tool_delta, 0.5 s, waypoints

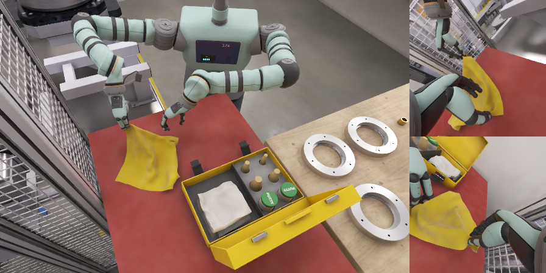R -255 659 527, 0 100 0, 13 0 -99, 0, tips 14 32 106, 17 43 105, 7 43 106. L -96 701 567, 0 100 0, 91 0 41, 41, tips 11 -12 104, 20 -67 107, 3 -65 106. Base. Camera 792, 2 81 59, 100 -3 0

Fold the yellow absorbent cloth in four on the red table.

R500500500500500500500t503532484i499483491m497490495 L500481539500500512497t502499501i498502499m500501499
